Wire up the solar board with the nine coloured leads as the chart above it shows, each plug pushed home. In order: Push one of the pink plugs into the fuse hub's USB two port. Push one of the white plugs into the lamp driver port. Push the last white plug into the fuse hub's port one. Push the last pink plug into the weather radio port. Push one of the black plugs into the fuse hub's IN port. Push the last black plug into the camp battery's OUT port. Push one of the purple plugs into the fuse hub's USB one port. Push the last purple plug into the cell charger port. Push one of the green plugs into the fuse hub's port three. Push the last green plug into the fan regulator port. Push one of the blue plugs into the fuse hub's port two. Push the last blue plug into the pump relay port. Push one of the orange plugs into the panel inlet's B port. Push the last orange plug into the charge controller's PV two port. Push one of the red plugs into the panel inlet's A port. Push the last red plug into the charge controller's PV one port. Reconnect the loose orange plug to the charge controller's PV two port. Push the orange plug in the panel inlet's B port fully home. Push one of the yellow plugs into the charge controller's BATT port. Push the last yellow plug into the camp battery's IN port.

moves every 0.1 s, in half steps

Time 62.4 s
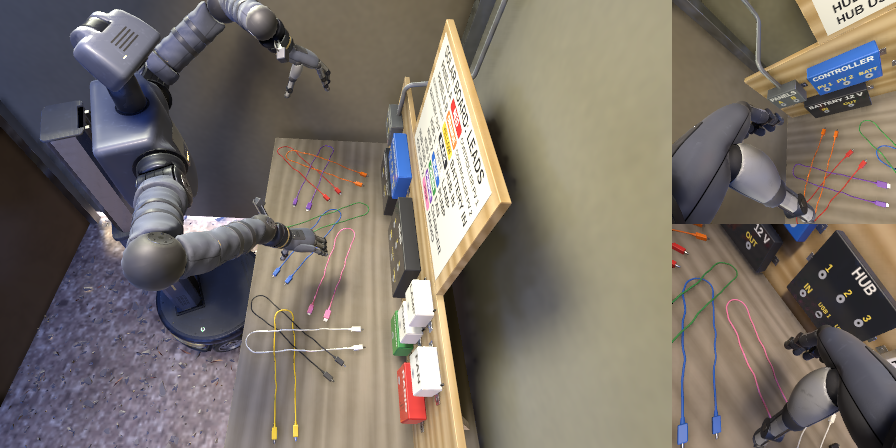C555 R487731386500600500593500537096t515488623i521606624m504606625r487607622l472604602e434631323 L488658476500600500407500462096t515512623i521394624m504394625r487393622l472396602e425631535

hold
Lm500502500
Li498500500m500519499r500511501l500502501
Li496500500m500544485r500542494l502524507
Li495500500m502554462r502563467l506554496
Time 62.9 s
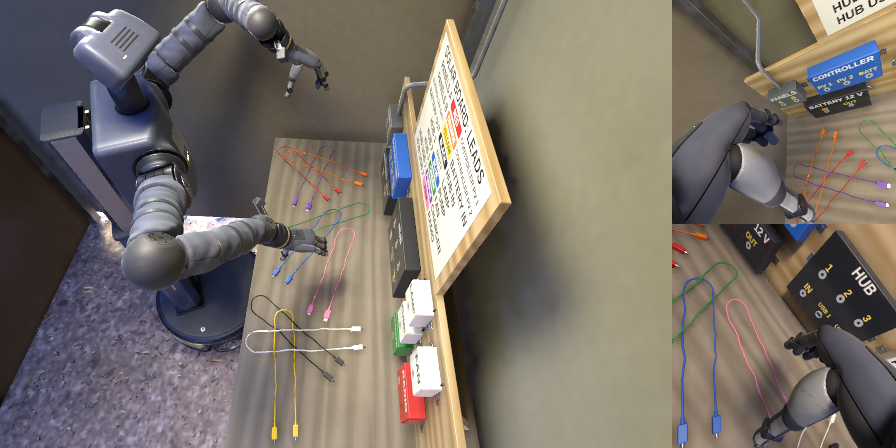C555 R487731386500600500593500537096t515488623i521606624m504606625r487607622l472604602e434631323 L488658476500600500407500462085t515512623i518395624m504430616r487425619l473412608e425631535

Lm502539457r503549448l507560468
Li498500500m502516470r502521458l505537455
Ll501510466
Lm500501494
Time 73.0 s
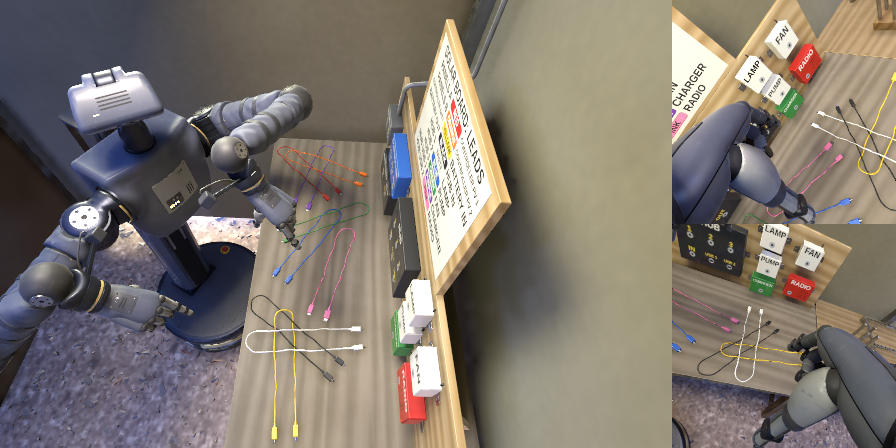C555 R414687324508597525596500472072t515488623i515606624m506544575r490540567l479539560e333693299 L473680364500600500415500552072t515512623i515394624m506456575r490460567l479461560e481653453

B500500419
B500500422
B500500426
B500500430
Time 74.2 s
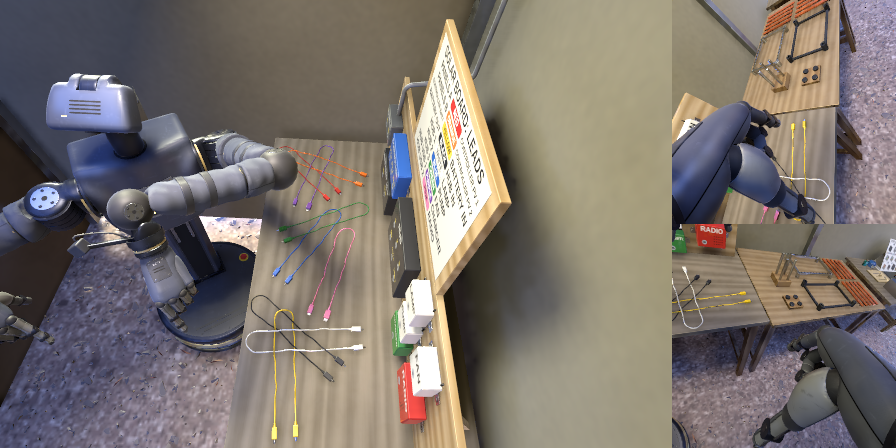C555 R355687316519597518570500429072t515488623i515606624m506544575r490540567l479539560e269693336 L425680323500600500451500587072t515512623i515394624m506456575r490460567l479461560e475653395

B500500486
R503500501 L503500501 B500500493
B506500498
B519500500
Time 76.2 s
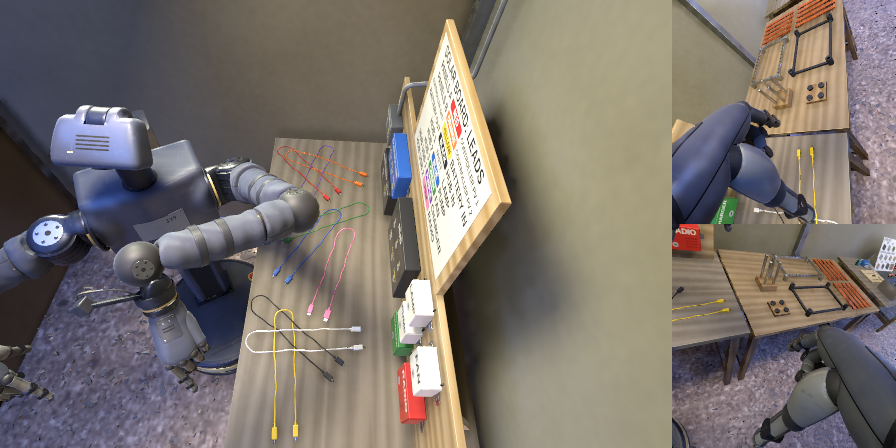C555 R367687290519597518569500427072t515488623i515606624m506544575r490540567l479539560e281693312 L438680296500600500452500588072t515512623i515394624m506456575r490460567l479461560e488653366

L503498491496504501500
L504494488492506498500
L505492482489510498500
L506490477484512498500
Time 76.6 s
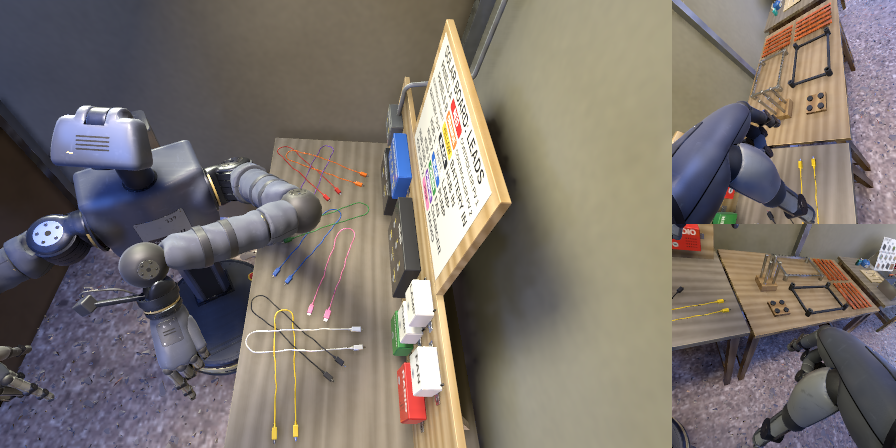C555 R367687290519597518569500427072t515488623i515606624m506544575r490540567l479539560e281693312 L439678293500600493458506590072t515512623i515394624m506456575r490460567l479461560e490654366

L510486472480516499500
L514480467476518496500
L516476463474522493500
L516470463469524489500
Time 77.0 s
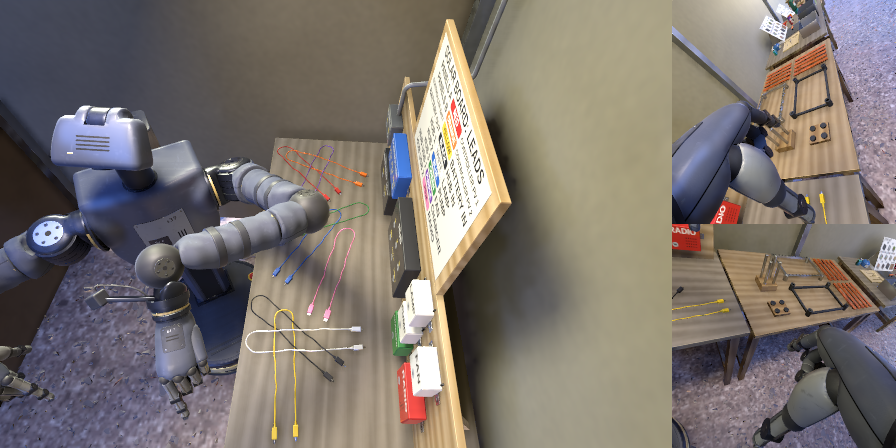C555 R367687290519597518569500427072t515488623i515606624m506544575r490540567l479539560e281693312 L442674284502597476472524593072t515512623i515394624m506456575r490460567l479461560e493656368

L518464462465526487500
L521458463462528482500
L523454466460530478500
L524448470455530475500
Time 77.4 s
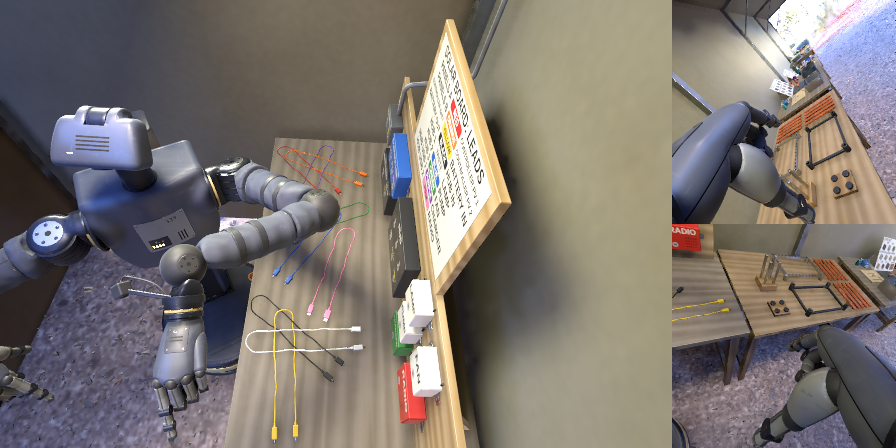C555 R367687290519597518569500427072t515488623i515606624m506544575r490540567l479539560e281693312 L446665276507587452493548587072t515512623i515394624m506456575r490460567l479461560e499660372

L524442478452530467500
L523438487449530459500
L521438496446530454500
L519440507446530449500
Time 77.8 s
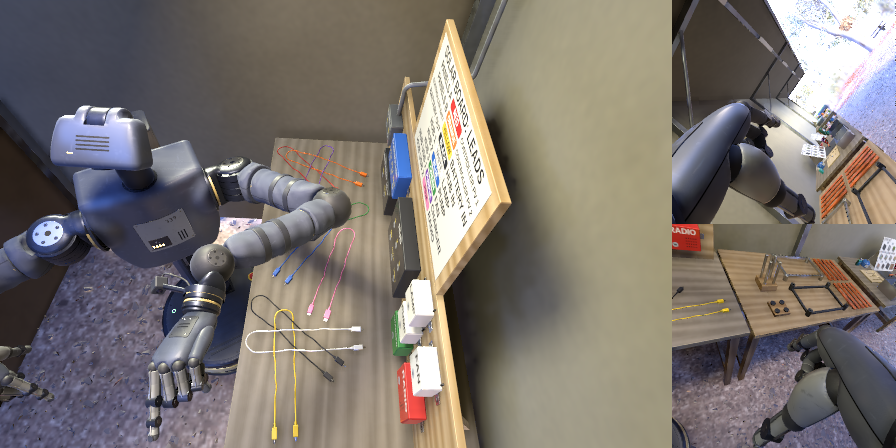C555 R367687290519597518569500427072t515488623i515606624m506544575r490540567l479539560e281693312 L451649272515556418534575557072t515512623i515394624m506456575r490460567l479461560e507666378

L515442519444528443500e535542532
L508448531443524434500
L501458542441522428500
L497466554441520424500
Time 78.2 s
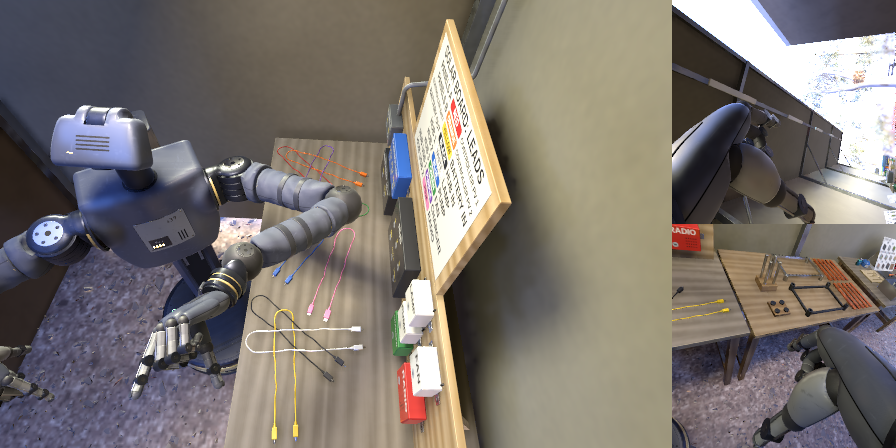C555 R367687290519597518569500427072t515488623i515606624m506544575r490540567l479539560e281693312 L453638277517515403572566522072t515512623i515394624m506456575r490460567l479461560e514673386

L494476564438518416500
L490488573434514409500
L489498581430510403500
L490508588425504399500
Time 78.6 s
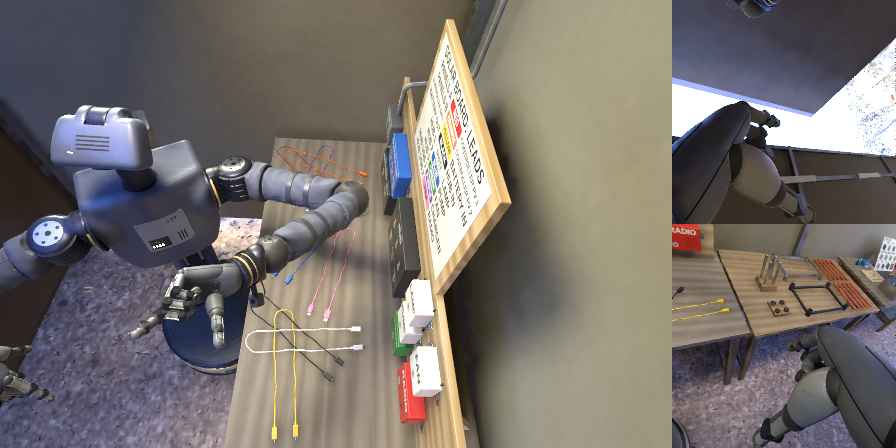C555 R367687290519597518569500427072t515488623i515606624m506544575r490540567l479539560e281693312 L450633296494456411600499494072t515512623i515394624m506456575r490460567l479461560e519681396

L493514588421500397500e519530555
L498520585419498398500e514524551
L500522581420496402500
L504530572422496405500
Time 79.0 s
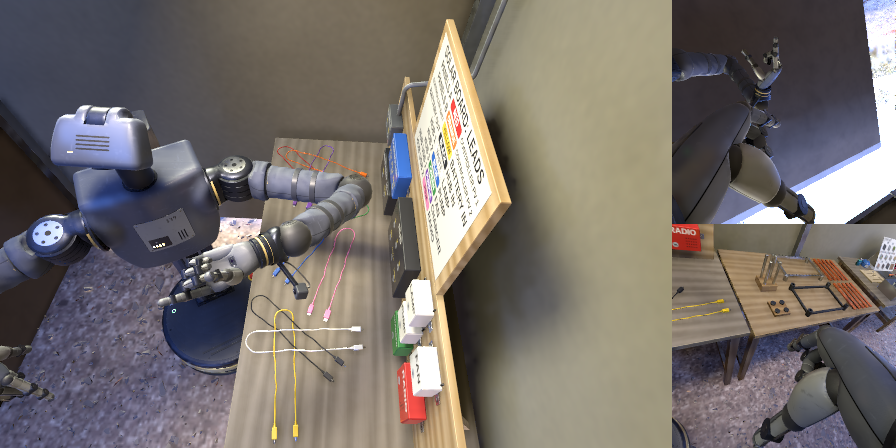C555 R367687290519597518569500427072t515488623i515606624m506544575r490540567l479539560e281693312 L447637315451432446572433518072t515512623i515394624m506456575r490460567l479461560e523687408

L508534567424496409500
L512538562429498413500
L515544557433500415500
L521550551437502414500
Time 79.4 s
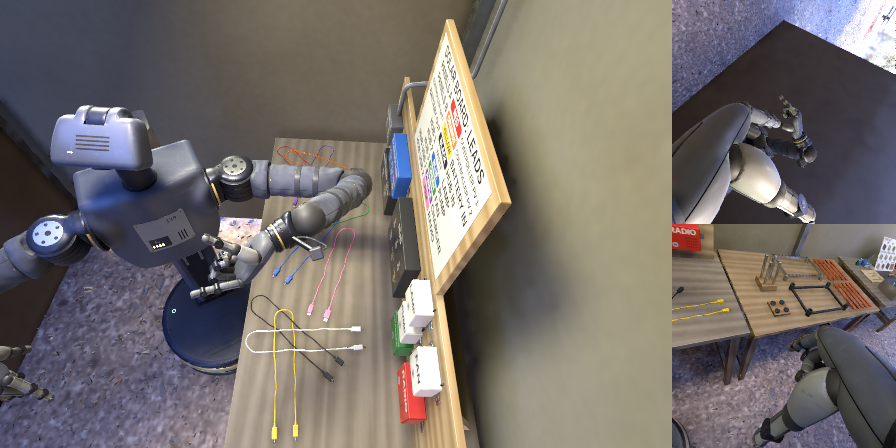C555 R367687290519597518569500427072t515488623i515606624m506544575r490540567l479539560e281693312 L449647329413457475522422559072t515512623i515394624m506456575r490460567l479461560e524691417

L527554545443504416500
L532556541448506417500e501508535
L538558540454508418500e501510535
L545558535460508421500e500506536
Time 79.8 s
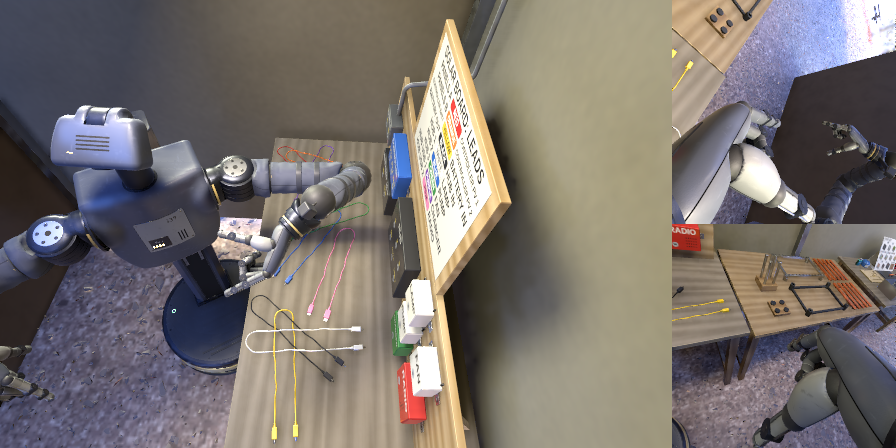C555 R367687290519597518569500427072t515488623i515606624m506544575r490540567l479539560e281693312 L456662338401510486483448584072t515512623i515394624m506456575r490460567l479461560e524692426

L550556532467510424500e499504532
Re502502496 L552552533474510426500e497504528
Re502498499 L556548531479510430500e497504528
Re500496500 L556544531484512434500e496502527
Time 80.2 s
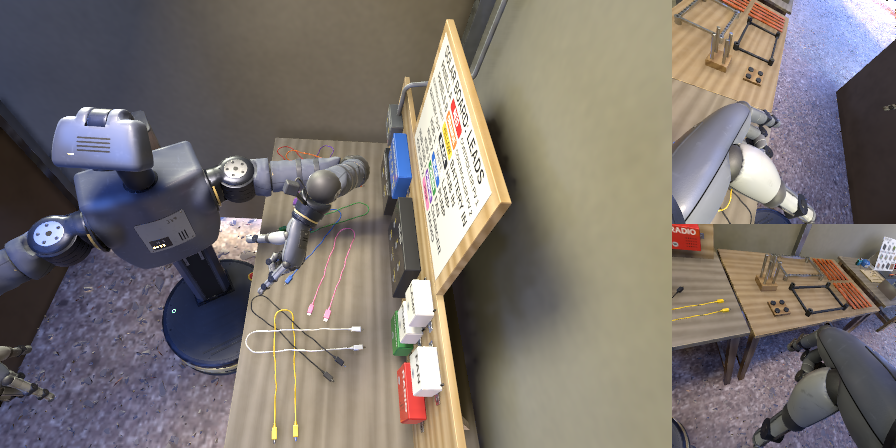C555 R367687290519597518569500427072t515488623i515606624m506544575r490540567l479539560e281693312 L468675345419556487470478593072t515512623i515394624m506456575r490460567l479461560e523693433

Re498496501 L557540532488512438500e495500525
L556534531495510444500e496500524
Re499500498 L553528530498508449500e496498519
Re499500498 L549522528498508453500e496498517
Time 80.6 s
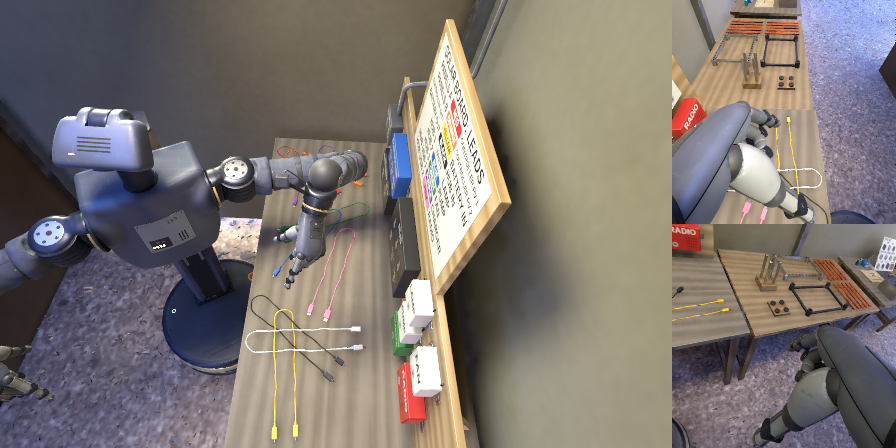C555 R367687290519597518569500427072t515488623i515606624m506544575r490540567l479539560e281693312 L481683352447584489471494596072t515512623i515394624m506456575r490460567l479461560e522693438

Re500498500 L544518527500508460500e496500517
L540514524501506466500
L533512521503506472500
L526508519505504478500
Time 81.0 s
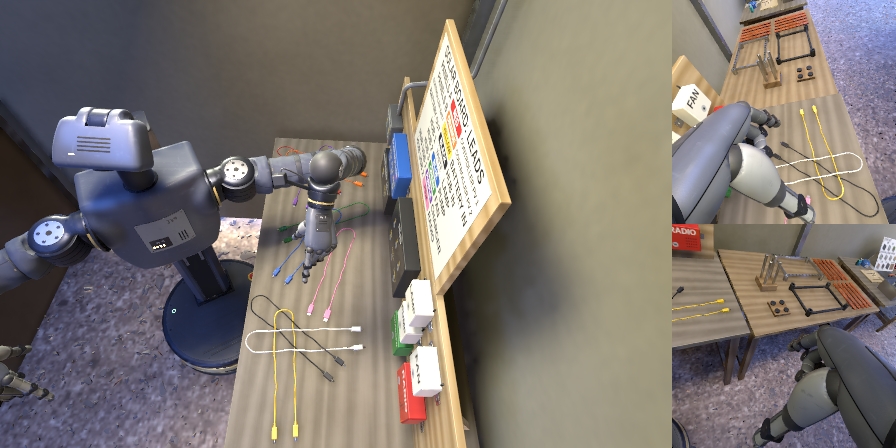C555 R367687290519597518569500427072t515488623i515606624m506544575r490540567l479539560e281693312 L489686356465593491475499597072t515512623i515394624m506456575r490460567l479461560e521693442

L520506513504504483500
L515504509501502487500
L509502506502500492500
hold
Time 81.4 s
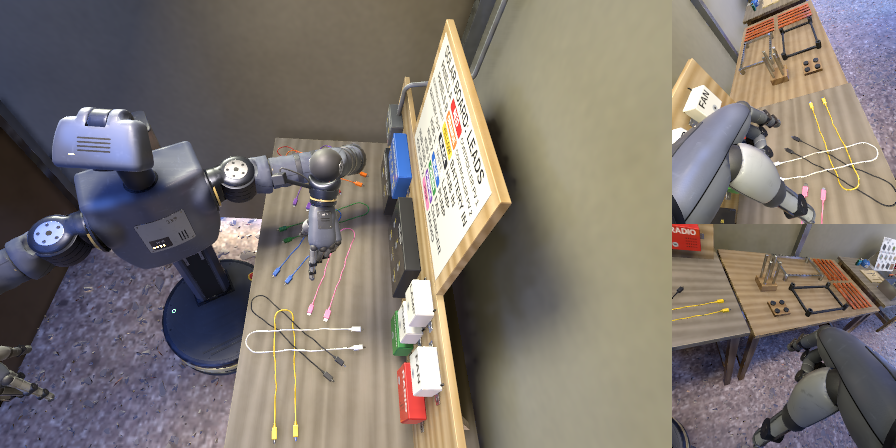C555 R367687290519597518569500427072t515488623i515606624m506544575r490540567l479539560e281693312 L493687359475597494476500597072t515512623i515394624m506456575r490460567l479461560e521693443

hold
hold
B500500503
L500500500 B500500513
B500500528
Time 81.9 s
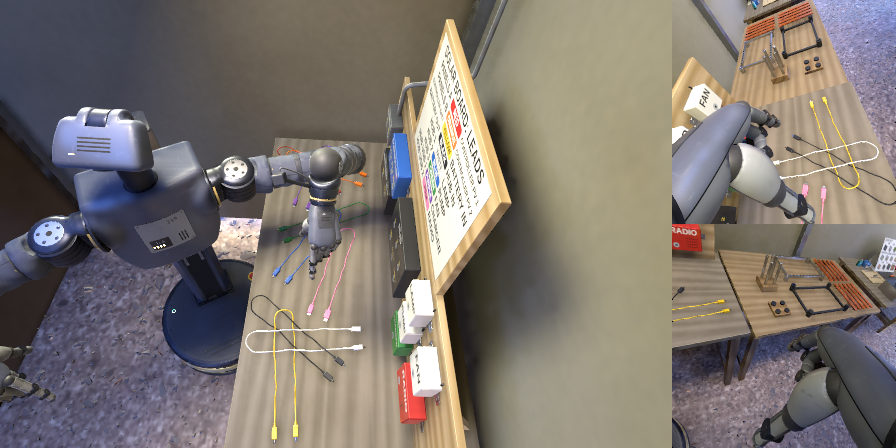C555 R368687290519597518570500428072t515488623i515606624m506544575r490540567l479539560e282693311 L494687360475597494475500597072t515512623i515394624m506456575r490460567l479461560e521693445

R503500501 B500500543
L502500503 B500500555
R504500502 L502500503 B500500564
B500500570
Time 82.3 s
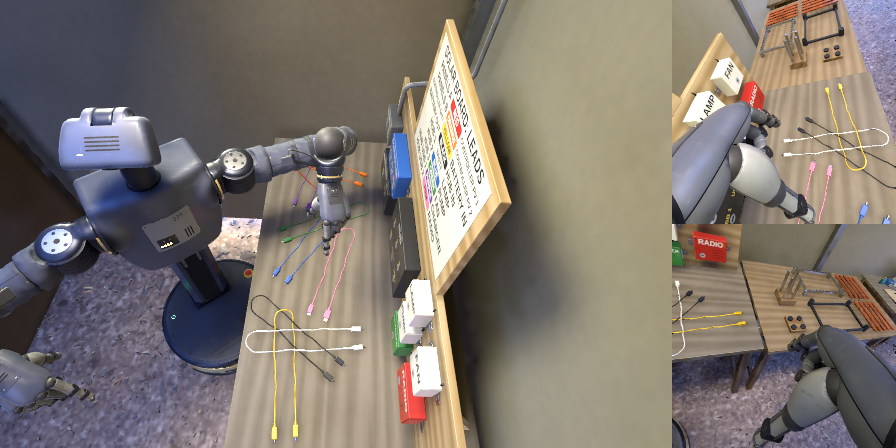C555 R387687289516597521580500440072t515488623i515606624m506544575r490540567l479539560e299693296 L500687378476597490460500592072t515512623i515394624m506456575r490460567l479461560e514693465

L499500503 B500500574
R500498500 B500500575
B500500572
L500500500 B500500566
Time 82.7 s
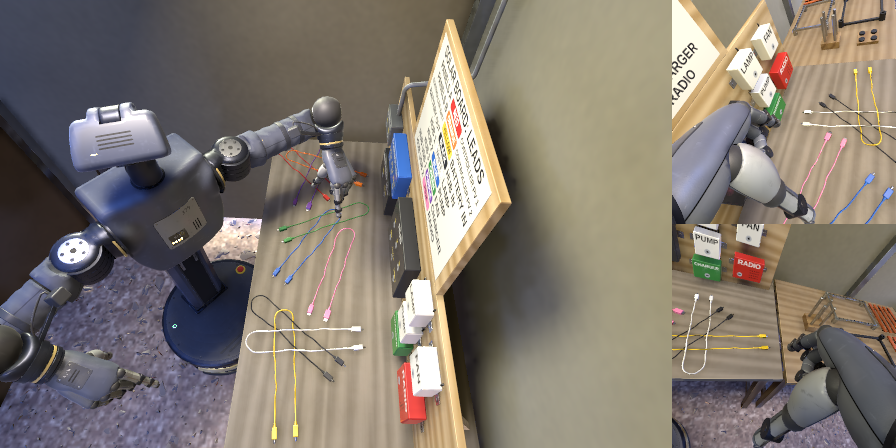C555 R413687293511597524591500459072t515488623i515606624m506544575r490540567l479539560e326693280 L504687404479597485441500581072t515512623i515394624m506456575r490460567l479461560e498693493

B500500557
B500500546
L499500498 B500500533
B500500519
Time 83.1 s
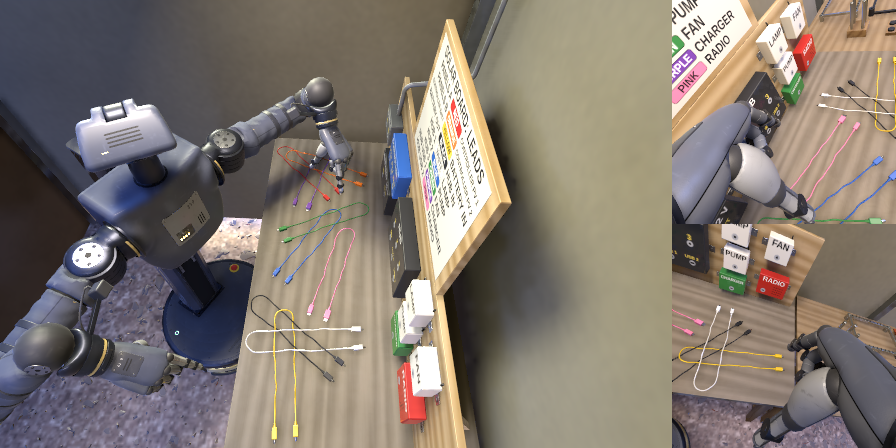C555 R430687298507597525596500472072t515488623i515606624m506544575r490540567l479539560e345693273 L504687422481597482430500571072t515512623i515394624m506456575r490460567l479461560e485693508

R496500498 L499500496
hold
hold
hold
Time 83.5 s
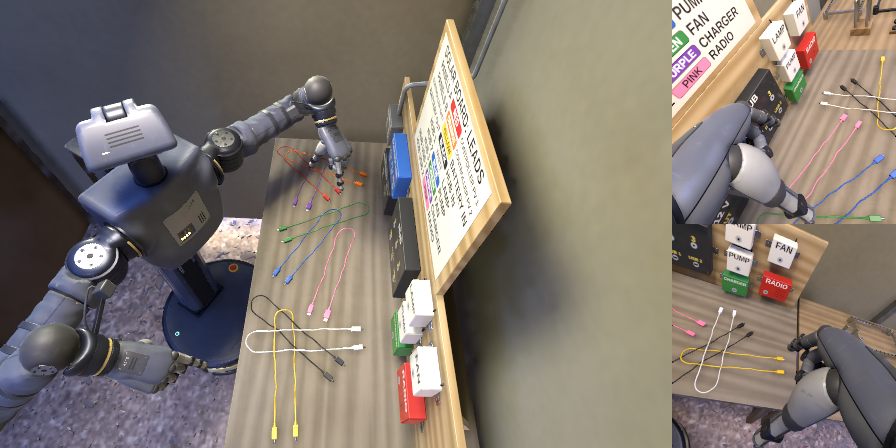C555 R431687298507597525596500473072t515488623i515606624m506544575r490540567l479539560e346693273 L503687422482597482429500571072t515512623i515394624m506456575r490460567l479461560e484693509

hold
L504522483498496501500t500497501i500503501
L507548462496492505500t500489502i500511502
L510574441493486507500t500489501i500511501
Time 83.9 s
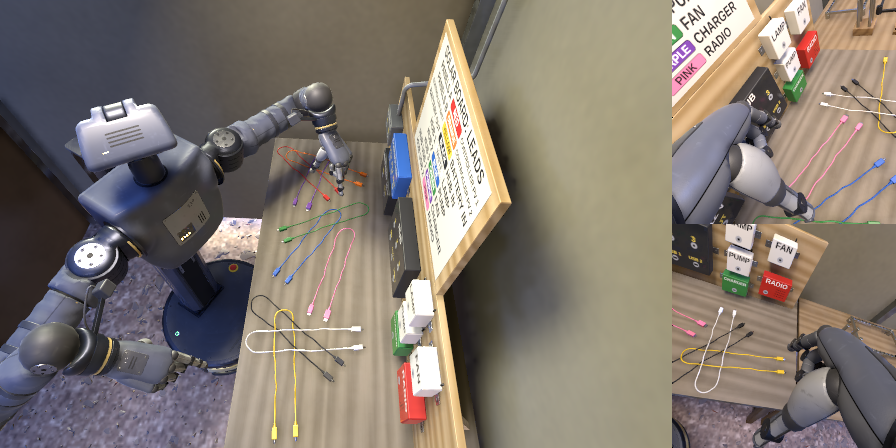C555 R431687299507597525596500473072t515488623i515606624m506544575r490540567l479539560e346693273 L504690420481596481428500569069t515511624i515397624m506456575r490460567l479461560e484694509

L514592429491482508500t500488500i500513500
L514602422490482507500t500491500i500511500
L514604419490482507500t500489500i500512500
L513604417490480507500t500488500i500512500
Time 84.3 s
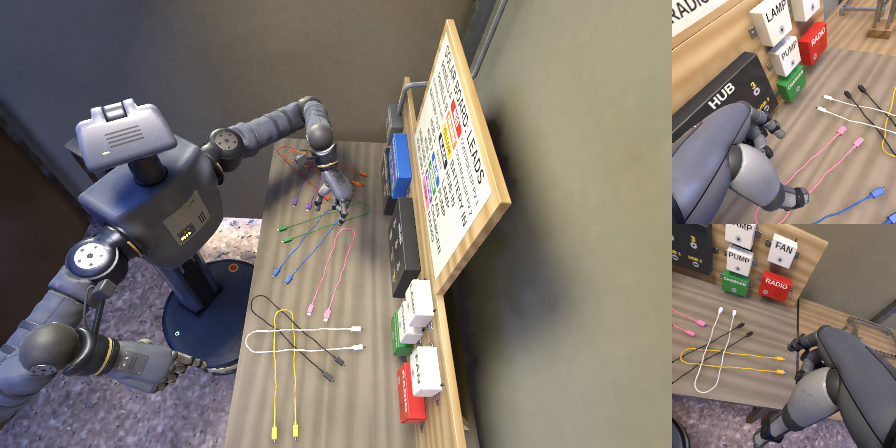C555 R431687299507597525596500473072t515488623i515606624m506544575r490540567l479539560e346693273 L507713402478593472419499559043t515494625i515416626m506456575r490460567l479461560e488700504

L513604417487480506500t500490500i500510500
L513606417487480506500t500491500i500505500
L513606417489480505500t500499500i500503500
L513604417489480505500t500488498i501515497m500500498r500500498l500499498
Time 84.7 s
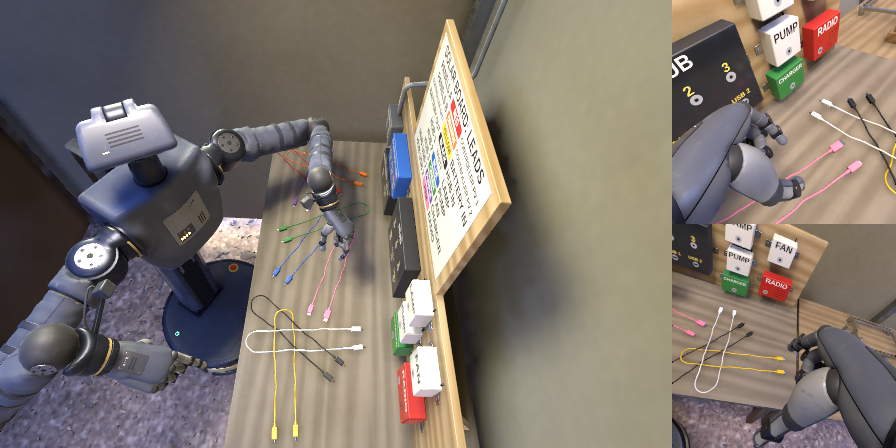C555 R431687299507597525596500473072t515488623i515606624m506544575r490540567l479539560e346693273 L510735384478589461412499547027t515483625i515425625m506456574r490460567l479461560e494713493

L513604420489478505500t500500499i500501500m500501500r500500499l500499500
L507602431489476502500t501489498i501509498m500500499r500500498l500500499
L501596442493474500500t500503501i499493501m500500501r500500501l500500501
L496578457497476499500i499495501
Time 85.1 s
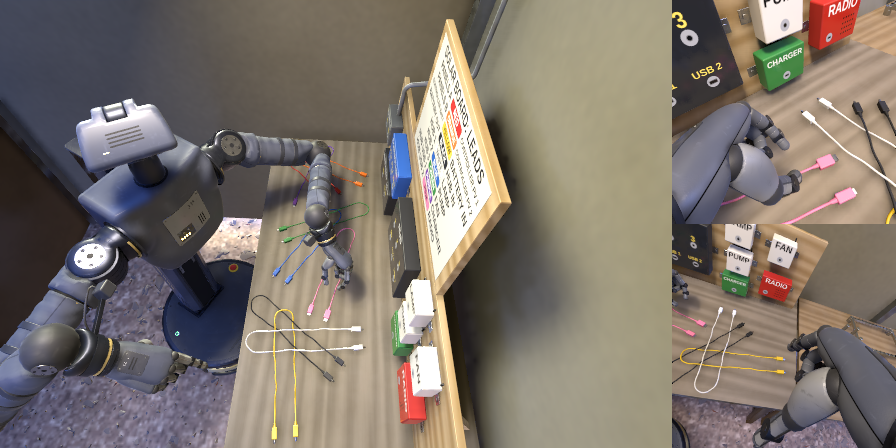C555 R431687299507597525596500473072t515488623i515606624m506544575r490540567l479539560e346693273 L512756369483586452405499532016t516475623i516433624m506457573r490460565l479461559e495729480

L496556472499480498500
L498530487499488498500
L498510497
hold
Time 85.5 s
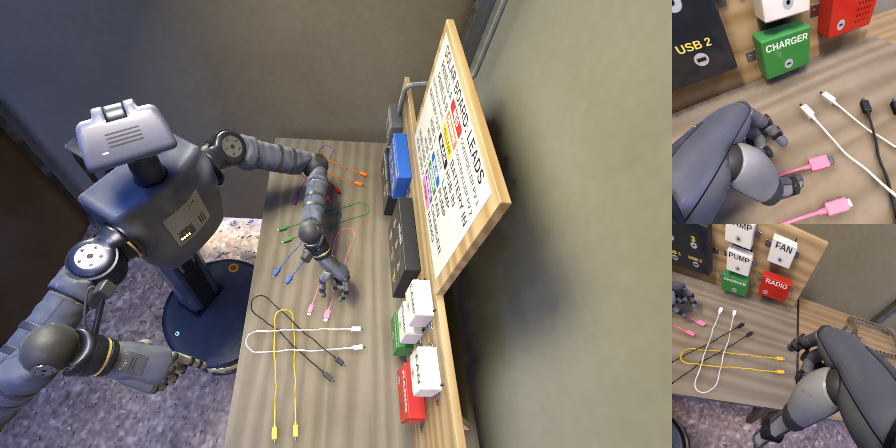C555 R431687298507597525596500473072t515488623i515606624m506544575r490540567l479539560e346693273 L511764365488586450403499523024t515480625i515427626m506457574r490460566l479461560e494735475

hold
L500500500
hold
L498506489500502500500t500497500i500502500
L494518473500504500500t501489498i501509498m500500499r500500499l500500499
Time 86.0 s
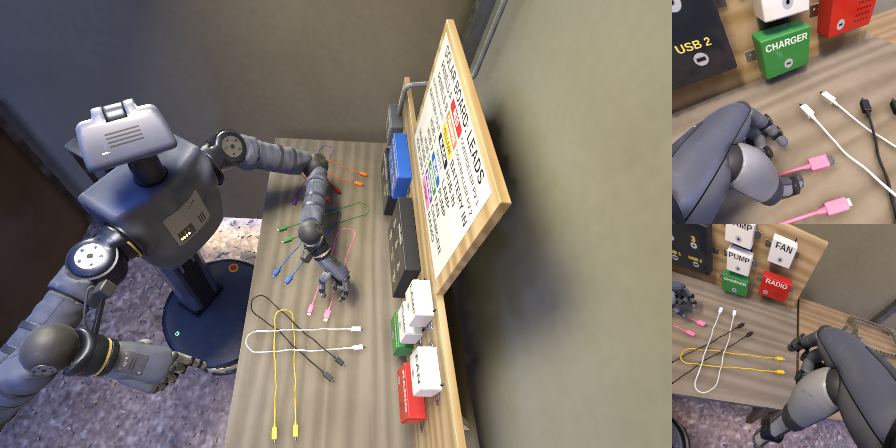C555 R431687299507597525596500473072t515488623i515606624m506544575r490540567l479539560e346693273 L511764364487586450403500524023t515480625i515427626m506457574r490460566l479461560e494736475

L493528459501506502500t500495500i500504500m500499500r500500499l501500500
L492534455501508502500t500494499i500506499m500500499
L492536462500506500500t500486496i501514496m500500497r500500497l500500498
L493534478t500498500i500502500m500500501r500500501l500501500
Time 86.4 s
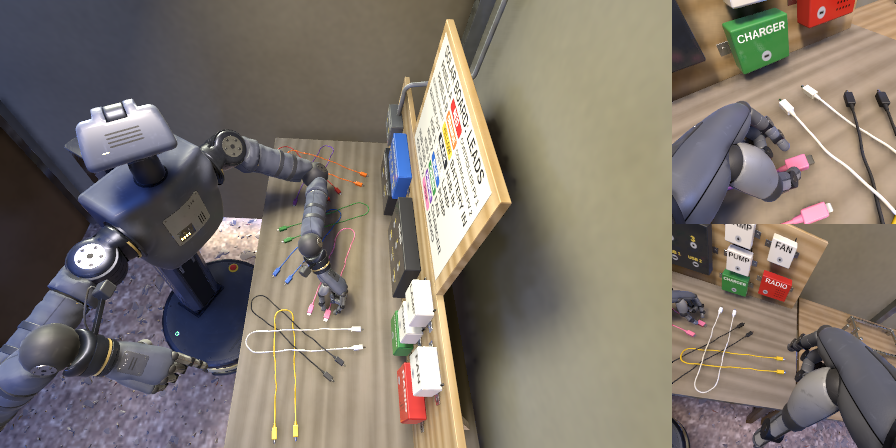C555 R431687298507597525596500473072t515488623i515606624m506544575r490540567l479539560e346693273 L509771356484586451404499528007t516469623i516437624m506457572r490460565l479461559e493740467

L497524492t499506502i499494502r500500501l500500501
L497518499t499511503i499491503m500500502
Lt498508501
Li499495501
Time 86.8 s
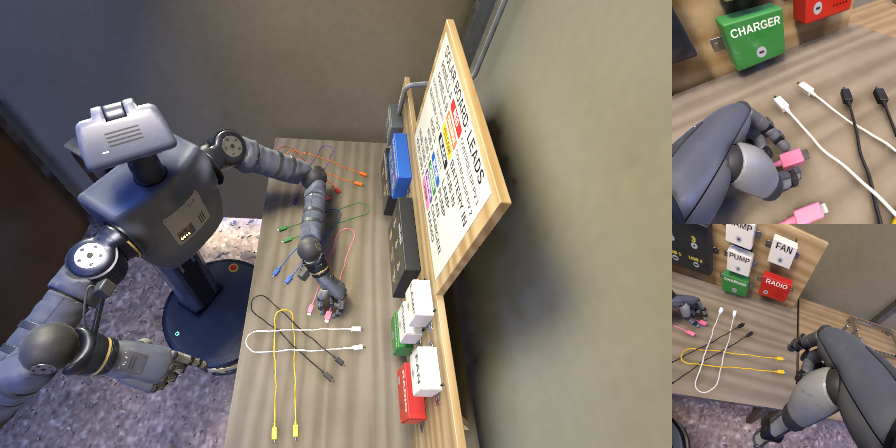C555 R430687299507597525596500473072t515488623i515606624m506544575r490540567l479539560e346693273 L509773355485586450404499528012t516473624i516435625m506457574r490460566l479461560e493741466

Lt498506501
L502508499i499494501
L504510495
L503510493t498504500i499495500
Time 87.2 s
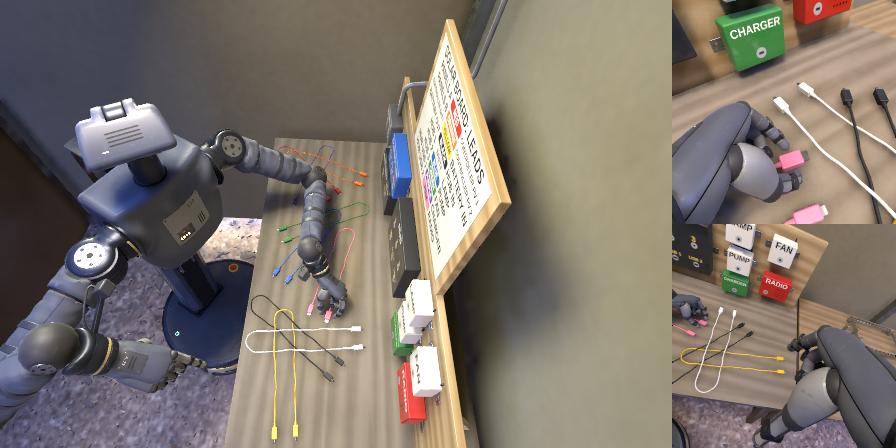C555 R430687299507597525596500473072t515488623i515606624m506544575r490540567l479539560e346693273 L509773354485586450404499528017t515476625i515432626m506457574r490460566l479461560e493741466

Li499496500
L501510497
Lt499500500i499499500
Lt500493499i500505499m500500499r500500499l500500499
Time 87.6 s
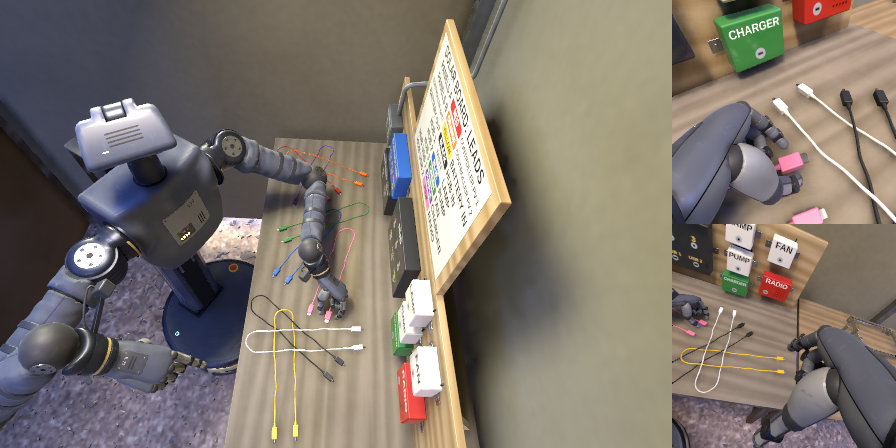C555 R430687299507597525596500473072t515488623i515606624m506544575r490540567l479539560e346693273 L510773354485586451404499528019t515478624i515431625m506457574r490460566l479461560e493741465

Lt501483497i502514497m500500497r500500497l500500497
L500512500t502473492i504524492
Lt502470489i504527489m500500497r500500497l501500497
Li504523490m500500497r500500497
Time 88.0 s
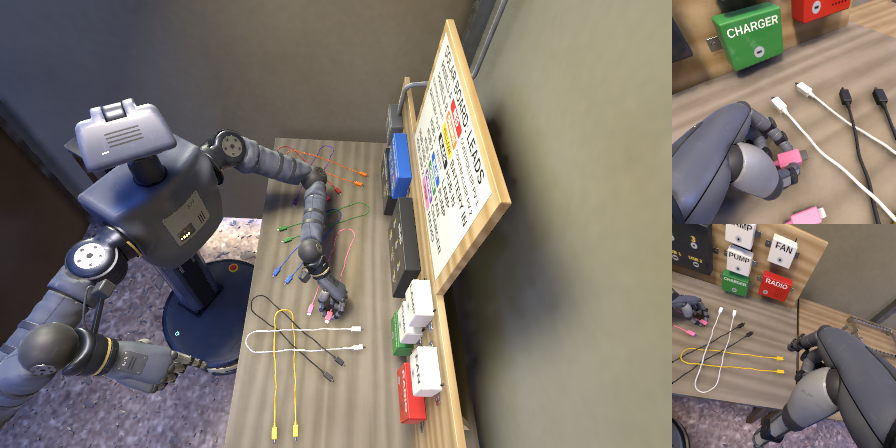C555 R430687299507597525596500473072t515488623i515606624m506544575r490540567l479539560e346693273 L509774353484586451404499529004t517467623i521440624m506456570r490460562l479461556e493741465

L501508502i501524489m500500497l501499498
Lt502474490m500500497r500500497l500499498
Li504524489m500500497l500500498
Li502525488m500500497r500499497l500500498
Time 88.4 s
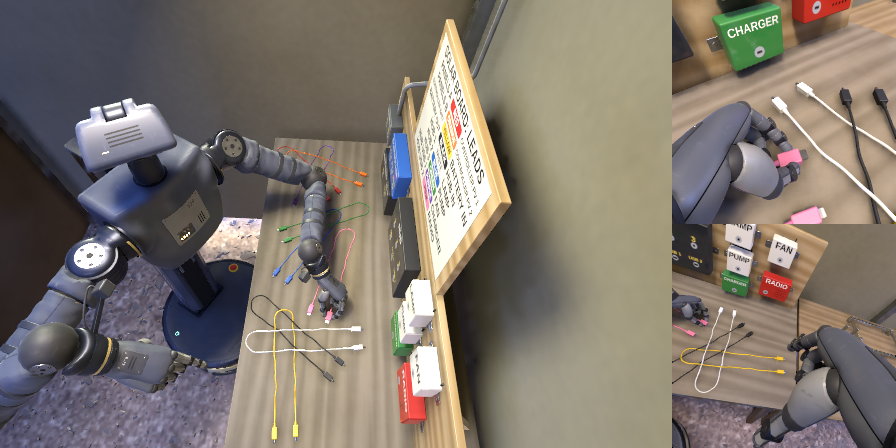C555 R430687299507597525596499473072t515488623i515606624m506544575r490540567l479539560e346693273 L509774353484586451404499528003t518467623i517440624m506456566r490460559l479460554e493741465

hold
Lm500499498r500499498l500499498
hold
L501492504502494499500
L501466509502484499500m500499499r499499499l500499499
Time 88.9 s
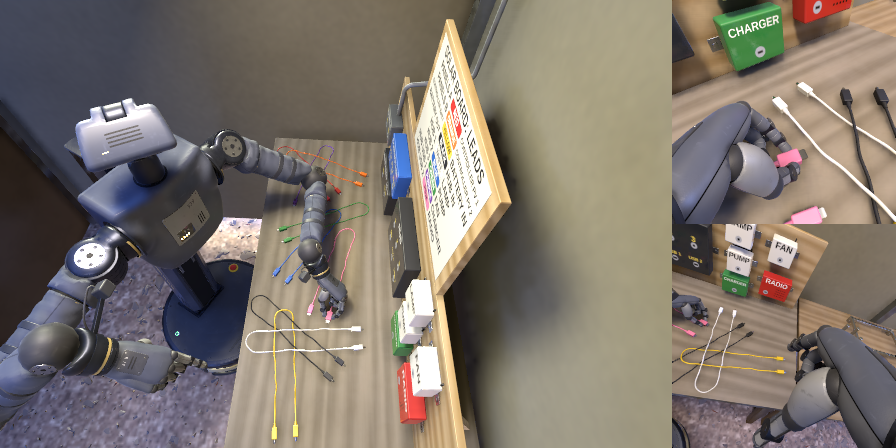C555 R430687299507597525596500473072t515488623i515606624m506544575r490540567l479539560e346693273 L509774354485586451404499528004t518467623i517440624m506455564r490459557l478459552e493741465

L505436516500468500500t501478491i503522490
L507422526498450501500t501482493i502518493m500500499r500499499
L512432530497438499500t502479492i502521491r500498499e518484462
L519456528497434499500t503476490i502524489e533460455
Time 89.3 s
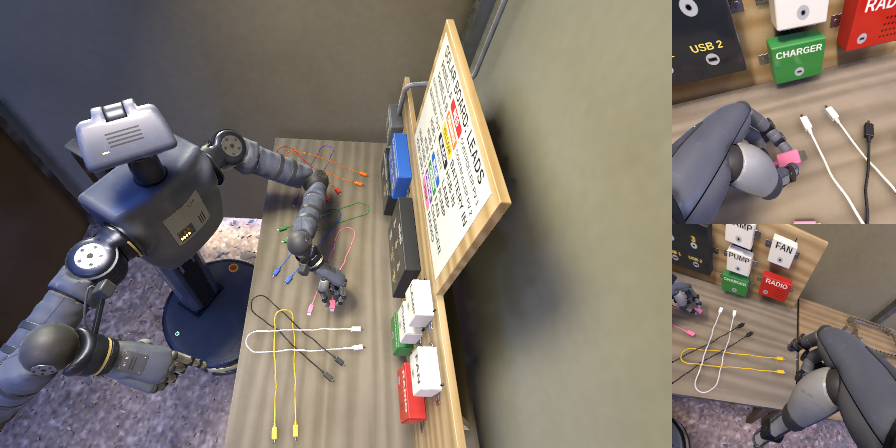C555 R431687299507597525596500473072t515488623i515606624m506544575r490540567l479539560e346693273 L511761358499585448400499500004t516467623i517440624m506455563r490458556l478458551e495740460

L522472526499432498500t504475489i505525488e536452448
L521478525499430498500t504473488i504527487e529456438
L519482521499436498500e521460441
L515484516499450498500t504473489i505527488e517462453
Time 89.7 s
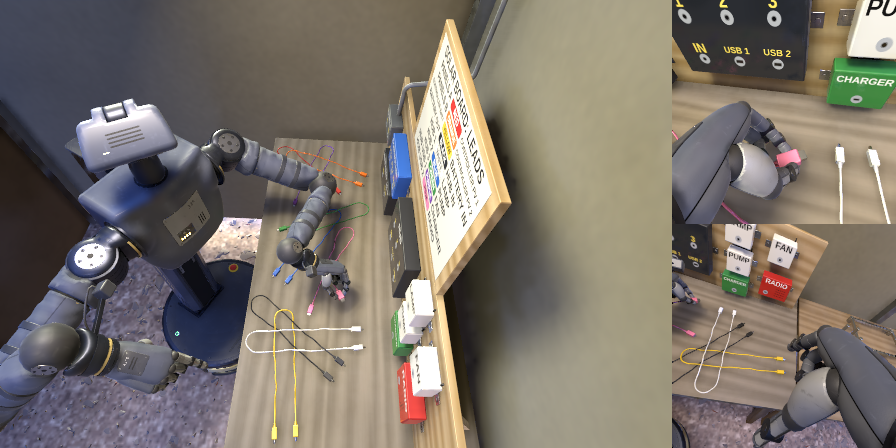C555 R431687298507597525596500473072t515488623i515606624m506544575r490540567l479539560e346693273 L517755364528584453415499448004t516466623i517440624m506455563r490457555l478458551e501730449

L512488511499460498500e530424459
L512490511500462500500t503476490i503524489e539388460
L517486515500452500500t503479492i504522491e533362448
L520482520500440500500t503476490i503525488e516360432
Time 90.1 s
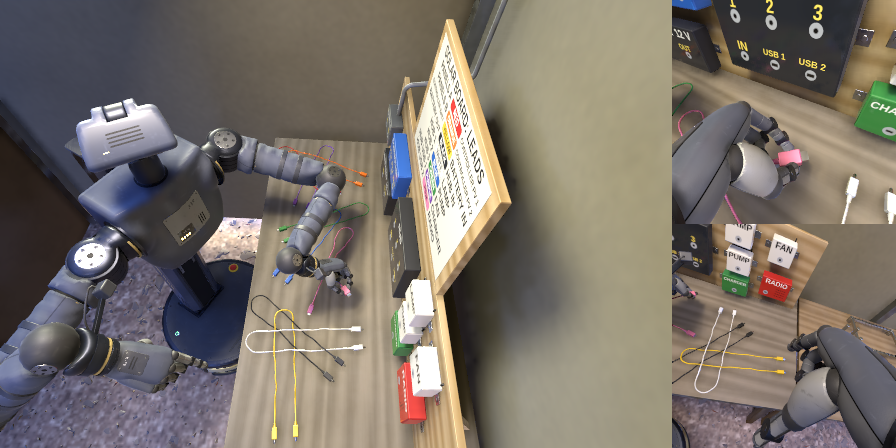C555 R431687299507597525596500473072t515488623i515606624m506544575r490540567l479539560e346693273 L520753366540583461431499428004t516466623i520440625m506455563r490457555l478458551e508709439

Re500502500 L523476521501432497500t505473489i496528486e500378431
L525476520501430497500t510474489i494527486e488406434
L534480519501432497500t512473488i502527486e483434442
L545486518501436497500i504527487e483456452
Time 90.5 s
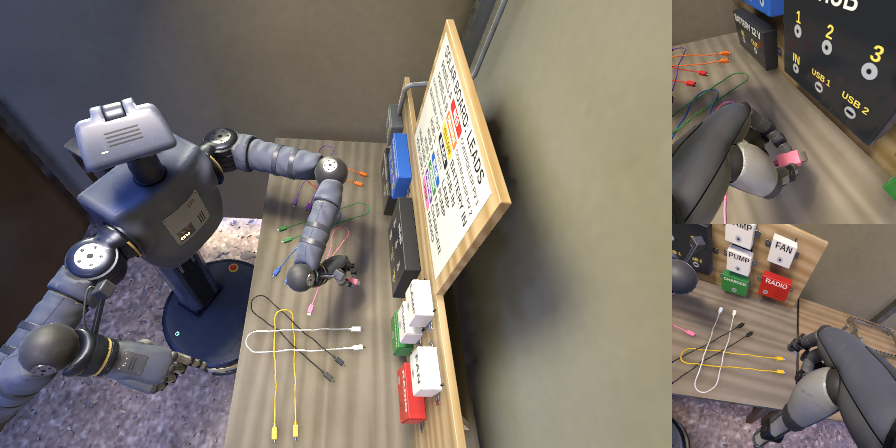C555 R430687298507597525596500473072t515488623i515606624m506544575r490540567l479539560e346693273 L527747372557581488479500402004t517467624i517441624m506455563r490457555l478458551e506688426

Re498498501 L565496512499450498500e484466460
L585506506500468500500t501477491i504521491e485476467
L583510503500484500500t498485495i503515494e490494473
L565512501t497481494i501519492
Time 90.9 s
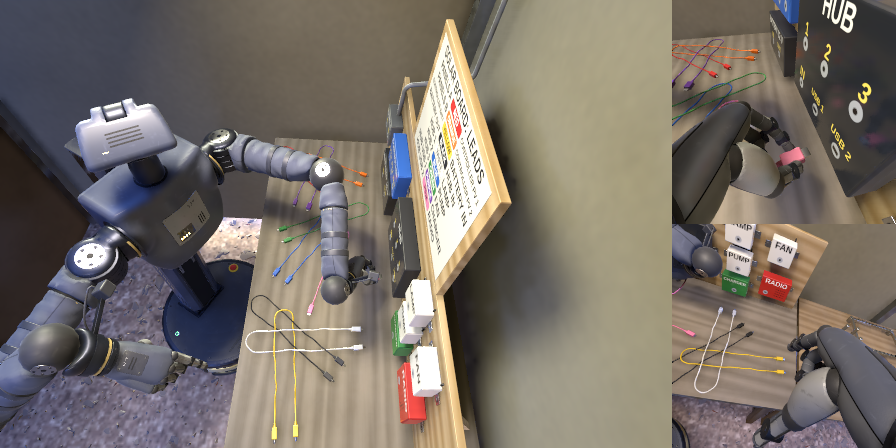C555 R431687298507597525596500473072t515488623i515606624m506544575r490540567l479539560e346693273 L541748375559581504506501400004t521467623i521440625m506455563r490457555l478458551e503684418

L539508501t500478491i499523489
L514504500t502474489i503525488
Li505524489
Lt501483494i503516493
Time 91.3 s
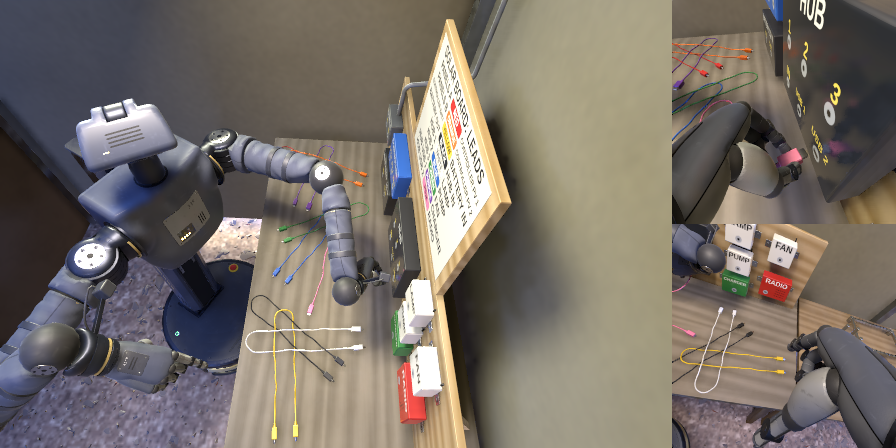C555 R431687299507597525596500473072t515488623i515606624m506544575r490540567l479539560e346693273 L548749375559581504507500400004t519467624i516440624m506455563r490457555l478458551e503685418

Lt500489497i502511496
L500500500
hold
hold
